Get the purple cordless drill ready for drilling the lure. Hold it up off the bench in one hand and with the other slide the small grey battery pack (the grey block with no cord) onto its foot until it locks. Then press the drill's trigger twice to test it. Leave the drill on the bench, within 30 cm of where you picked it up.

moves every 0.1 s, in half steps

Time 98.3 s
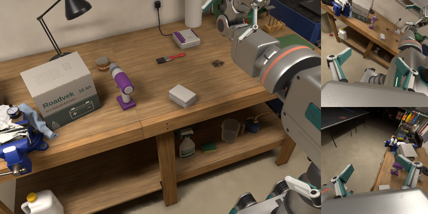C545 R539607446426547451433462564144e565646520 L565611324457555572578482560144e589643227

R500500500500500500468
R496510502504498498500 L492506502503498495500
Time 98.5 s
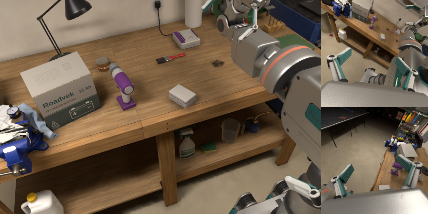C545 R539607445426547451433462564144e565646520 L565611324457555572578482560144e589643227

R490526505510498495500 L477514503509496485500
R475552503524492487500 L449530504518490466500
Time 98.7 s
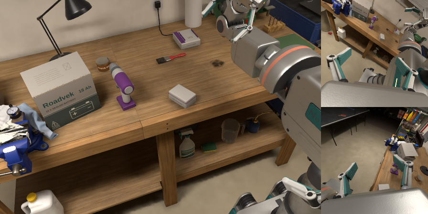C545 R538609446428550452432461562112e564646519 L563613324459555573576476561144e588644227

R455574497542488476500 L420548506528486449500
R442588488557480467500 L402560504535480434500
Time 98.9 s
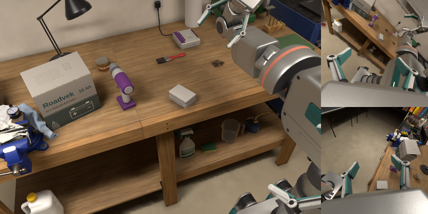C545 R534616446434561456427459554112e564647519 L556617325465555576568459561144e587649229

R438588484565476462500 L398566502537478427500
R440586487564470459500 L404562501535476423500e476578532
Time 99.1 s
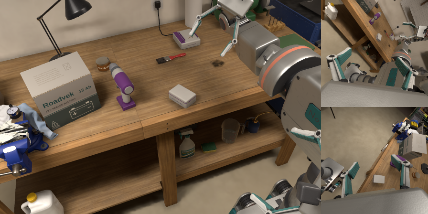C545 R528624444445576465418459540112e567641520 L547622325472554580552439560144e584657231

R445588495562466458500 L413556501532474423500e473568537
R447596510557460459500 L422548505529472424500e476558537
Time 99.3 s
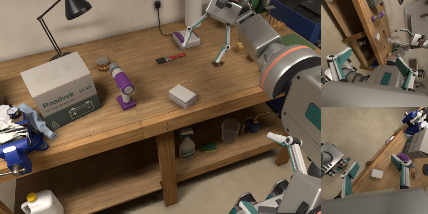C545 R524631444459588476410464524112e571632520 L540627325478552583532424556144e582663234

R452606525553454462500 L430542507529470424500
R459610541546450467500 L442534507527468423500
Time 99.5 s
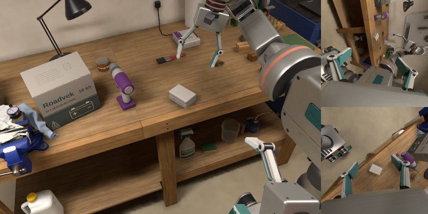C545 R520640446472595485404473506112e572625519 L534631326483549585508414551144e580667237

R467614555541446471500 L450528510525466424500
R475612565534448478500 L461520511524466426500
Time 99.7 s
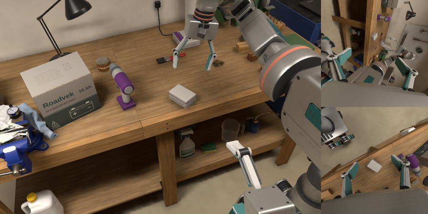C545 R517650451483598493402482488112e571623518 L530633327485547587483412544144e579670239

R479608569528450484500 L468514514523464427500
R486598566522456490500 L477506514521462431500
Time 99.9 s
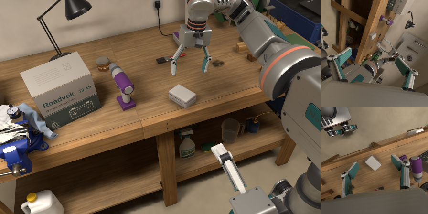C545 R515660457488599498405488472112e570627519 L527634328486544589460415535144e578673242

R488584558517462494500e520536514 L484500516520462435500e489528526
R493576554515466498500e538508514 L488498516518462439500e489528526
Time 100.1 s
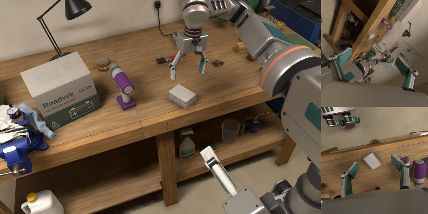C545 R514667462490600501408492461112e571632520 L526634329484542589441423525144e577675243

R495582560515464498500 L493494519521460438500e490528529
R495594567517460499500 L495494520520456435500e491526527
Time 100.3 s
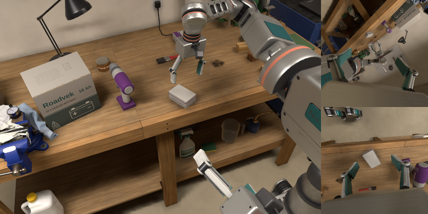C545 R513674467491599505413494451112e575631521 L525634331481540590425435513144e576678246

R494604569517458499500 L491492523522454436500
R494602564516460500500 L487496522521456438500
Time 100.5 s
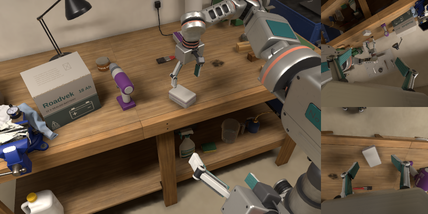C545 R513683473490599509420497440112e581629522 L524633333476538589413450498144e575680248

R495584548512468503500 L483500518519464453500
R497560528510478503500 L481504512513474466500
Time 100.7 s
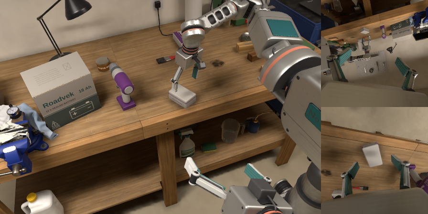C545 R512690477489599511426499433112e585627523 L523633334472537588408464486144e575681250

R497532512505488503500 L487506506
L492504502502494492500
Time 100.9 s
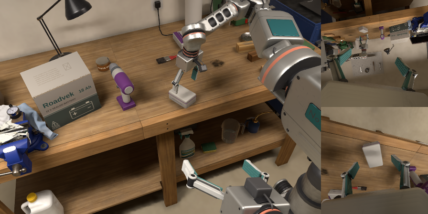C545 R512693478488599512428500430112e586627523 L522634335471537588407468482144e574682252

hold
hold
hold
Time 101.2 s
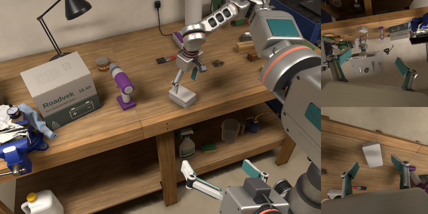C545 R512693478487598512429500430112e586627523 L521634335470537588407469482144e574683252

R496526507
R495554513502500501500
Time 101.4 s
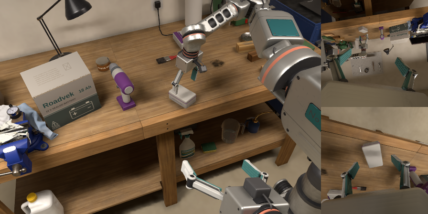C545 R512695478487598513428500430112e586627523 L521634335470537588407469482144e574683252

R490580520
R490590520502498501500e492516502
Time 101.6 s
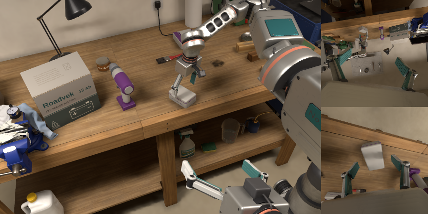C545 R511702480487598513429500430112e586627523 L521634335470537588407469482144e574683252

R491584518e489522503
R492574514e487518502
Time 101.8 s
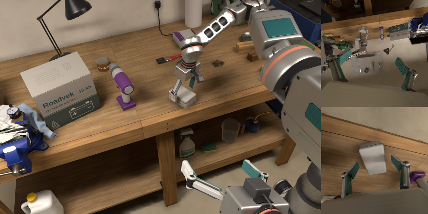C545 R510710482487598513429500430112e585629523 L521634335470537588407469482144e574682252

R495552509
R497534505500500500500
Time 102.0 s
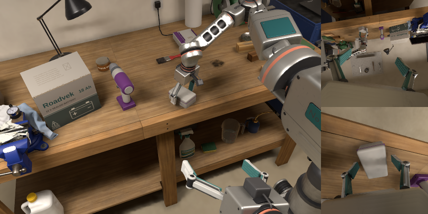C545 R510714482487598513429500430112e584630523 L521634335470537588407469482144e574682252

R499516502
R497506501
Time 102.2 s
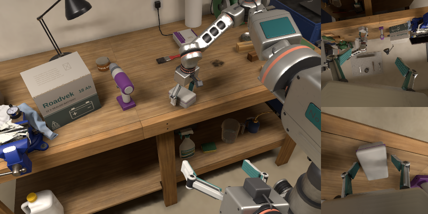C545 R510715482487598513429500430112e584631523 L521634335470537588407469482144e575682252

hold
hold
hold
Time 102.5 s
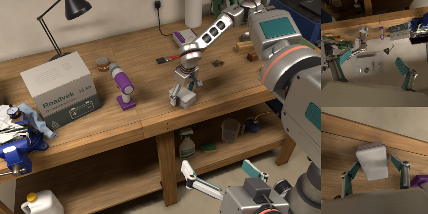C545 R509716482487598513429500430112e583631523 L521634335470537588407469482144e575682252

R500500500500500500460
R500500500500500500460
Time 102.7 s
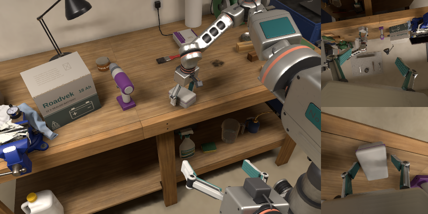C545 R509716482487598513429500430105e583631523 L521634335470537588407469482144e575682252

R500500500500500500460
R500500500500500500460
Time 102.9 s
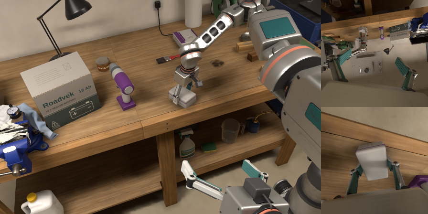C545 R509716483487598513429500430074e583631523 L521634335470537588407469482144e575682252

R500500500500500500460
R500500500500500500490
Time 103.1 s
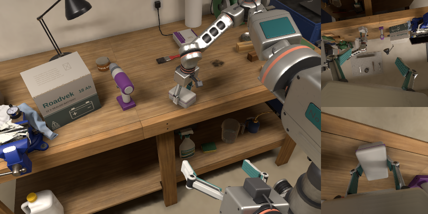C545 R509716483487598513429500430073e583631523 L521634335470537588407469482144e575682252

R500498500500500500490
R500482500500500500490
R500462496498498499500
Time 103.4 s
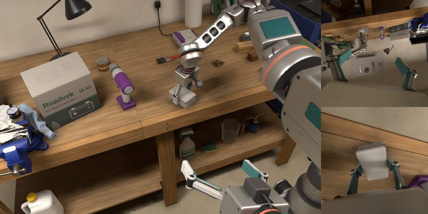C545 R510715483487598513429500430073e583631523 L521634335470537588407469482144e575682252

R498430480491486495500
R496408456484474492500
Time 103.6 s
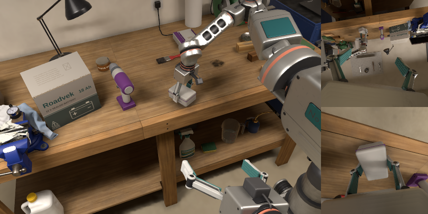C545 R510711482488599512430500428073e584630523 L521634335470537588407469482144e574682252

R492406423475464492500
R491418394470462491500e463528499
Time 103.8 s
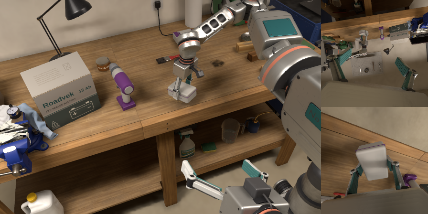C545 R509702476490599504438497422073e584629523 L521634335470537588407469482144e575682252

R494434378468462495500e448544497
R495442371471464499500
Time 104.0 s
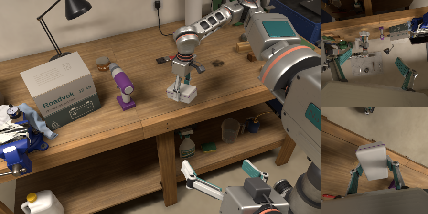C545 R508696466492599494447491416073e580633523 L521634335470537588407469482144e574683252

R498444371472468504500
R501444370472470509500
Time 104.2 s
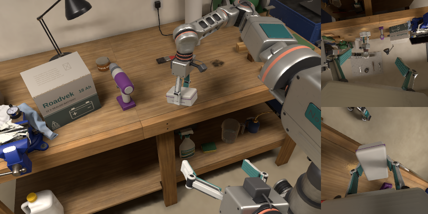C545 R508692455492599485456483412073e574637522 L521634335470537588407469482144e574682252

R503444371472472511500
R503444371473474514500
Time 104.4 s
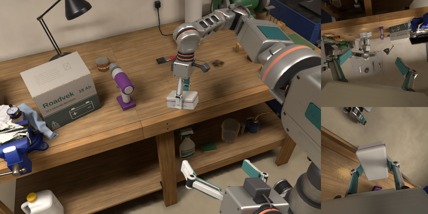C545 R508687444491597477464475410073e569641521 L521634335470537588407469482144e574682252

R504444372475476515500
R507442371475476518500
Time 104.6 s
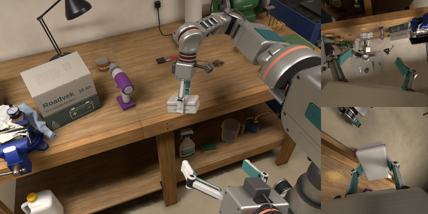C545 R508682433489594469472467410073e563645519 L521634335470537588407469482144e574682252

R506442373476476521500
R508440374478476522500
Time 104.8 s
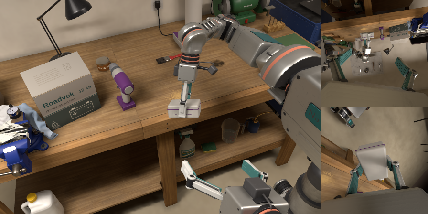C545 R509679425487592464478461410073e556649516 L521634335470537588407469482144e574682252

R508438374478478522500
R510438373479478523500
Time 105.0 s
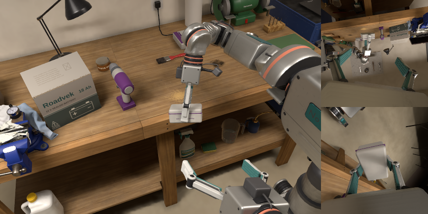C545 R509674414484589457487455412073e548653511 L521634335470537588407469482144e574682252

R509436375480478525500
R511436376480478525500
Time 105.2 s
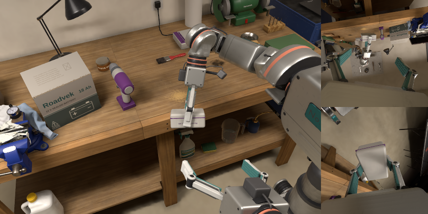C545 R510667401480584449499448415073e539656504 L521634335470537588407469482144e574682252

R511434376483480525500
R511434376484480523500
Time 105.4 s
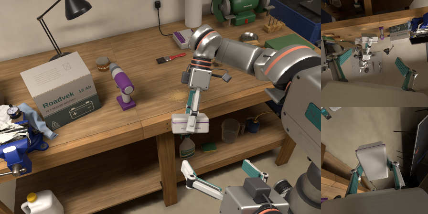C545 R511662390477579444508444418073e531657497 L521634335470537588407469482144e574682252

R510432378484480523500
R511432381486480524500
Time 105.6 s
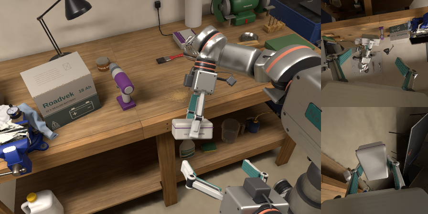C545 R512656379475576439516442421073e524656488 L521634335470537588407469482144e574682252

R511434385487482522500
R509438391488484521500
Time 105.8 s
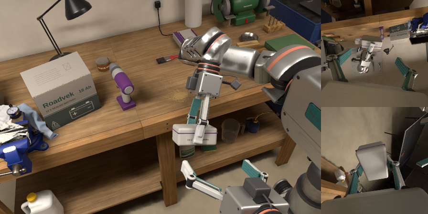C545 R513651369474572435525440424073e518654479 L521634335470537588407469482144e574682252

R506452413491488515500
R504466439494492510500
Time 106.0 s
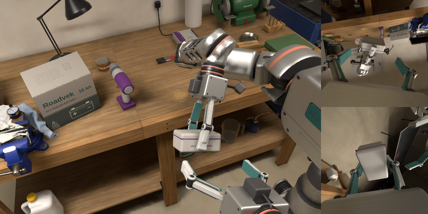C545 R514646360473568432531440427073e514651471 L521634335470537588407469482144e574682252

R501480471496496507500
hold
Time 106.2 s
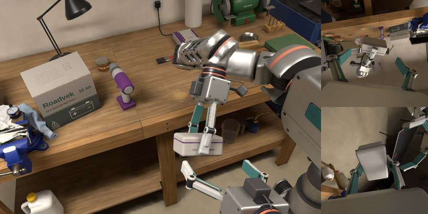C545 R514644357473567431534439428073e513650468 L521634335470537588407469482144e574682252

hold
hold
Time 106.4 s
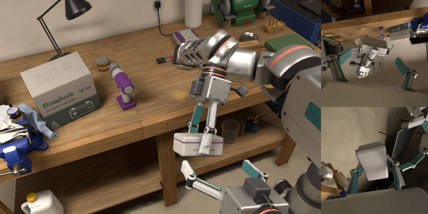C545 R514644357472566431534439428073e513650468 L521634335470537588407469482144e574682252

L492510525
L483522552503500499500
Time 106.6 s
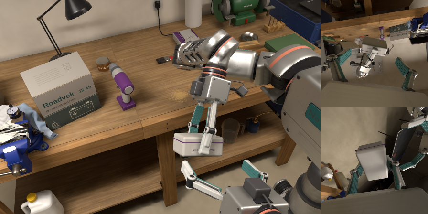C545 R514644357472566430534439428073e513650468 L521634335470537588407469482144e574683252

L474536582
L469540595503500499500
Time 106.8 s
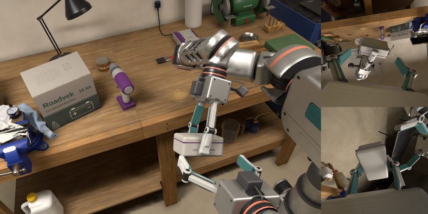C545 R514644357472566431534439428073e513650468 L519637342471537588407469482144e573685256

L470540594e480528565
L473536584
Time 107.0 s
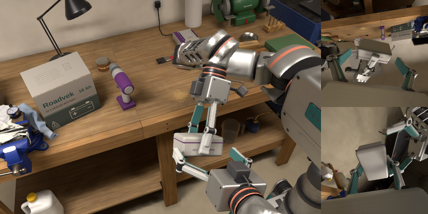C545 R514644357472566431534439428073e513650468 L516640350471536589406470482144e571687261

R502498501498500499500 L480528565
L486518547
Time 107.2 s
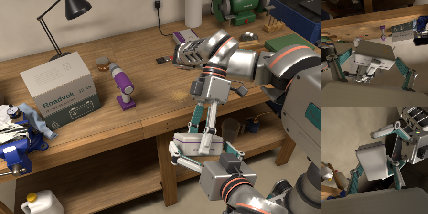C545 R514644357472566430534439428073e513650468 L514643357471536589406470482144e570688266

L492510525
hold
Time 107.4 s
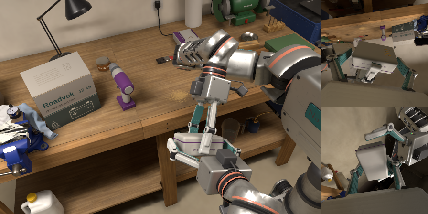C545 R514644357473566430534439429073e513650468 L513644360471536589407470482144e569689268

R500498500 L499502502
hold
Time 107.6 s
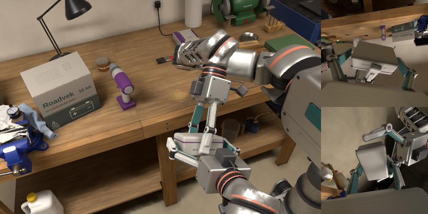C545 R514644357473566430534439429073e513650468 L513645360471536589407470481144e569689268

hold
L500500500500500500460
L500500500500500500460
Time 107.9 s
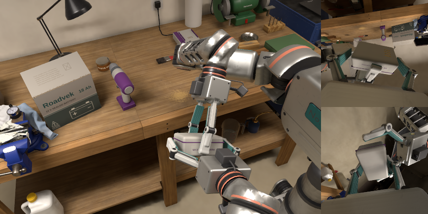C545 R514644357473566430534439429073e513650468 L513645360471536589407470481144e569689268

L500500500500500500460
L500500500500500500460
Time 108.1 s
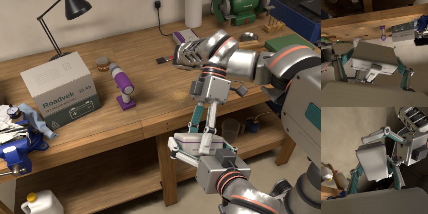C545 R514644357473566430534439429073e513650468 L513645360471536589407470481122e569689268

L500500500500500500460
L502500501501500498490
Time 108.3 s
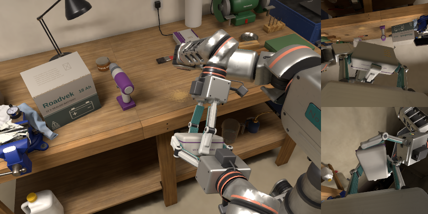C545 R514644357473566430534439429073e513650468 L513645360470536588407470481113e569689268

L502500501501500498490
L502500501500500500490
L500500500500500500500
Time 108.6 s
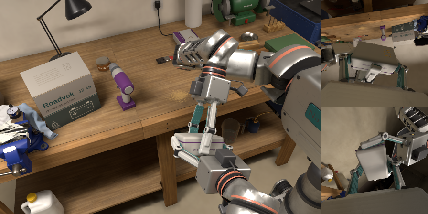C545 R514644357473566430534439429073e513650468 L513645360471536589407470481113e569689268

hold
hold
hold
